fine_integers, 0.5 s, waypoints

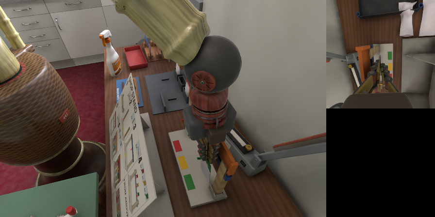R 746 -151 830, 9 5 -99, -92 -37 -11, 2. Base. Camera 694 -404 1253, -15 69 -71, 99 16 -5
74604,-15093,82987,-25234,17027,-716,157,0,0,0

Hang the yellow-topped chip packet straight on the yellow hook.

74599,-15047,83002,-25229,17035,-714,900,-1,6,0
